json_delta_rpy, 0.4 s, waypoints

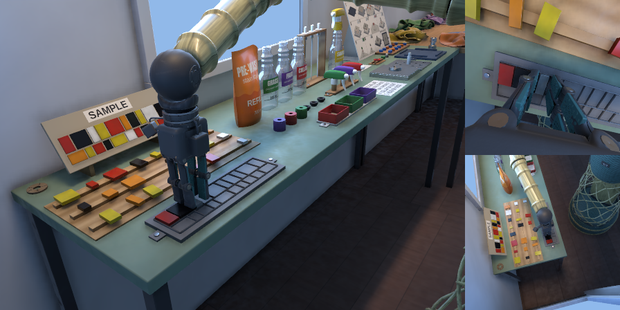R 748 -57 34, 0 0 -100, -60 -80 0, 25. Camera 607 585 414, 8 -90 -43, -100 -5 -7

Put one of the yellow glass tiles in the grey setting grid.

{"arm": {"position": {"x": 1.7, "y": -0.4, "z": 3.4}, "rotation": {"roll": 0.0, "pitch": 0.0, "yaw": -0.2}, "grip": 0.28}}
